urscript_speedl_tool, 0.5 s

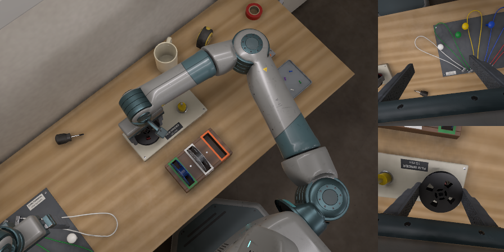R -132 1187 318, 0 100 0, -77 0 -64, 91. L -354 957 -22, 0 100 0, -78 0 -63, 128. Base. Camera 1265, 0 96 27, 100 0 0

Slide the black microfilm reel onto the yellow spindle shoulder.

speedl(in_tool([-0.005, -0.152, -0.030, 0.00, 0.00, 0.61]), a=5) # right
rq_move(94) # right
speedl(in_tool([0.000, -0.001, 0.000, 0.00, 0.00, 0.00]), a=5) # left
rq_move(0) # left
set_base([0.000, 0.000, 0.000])
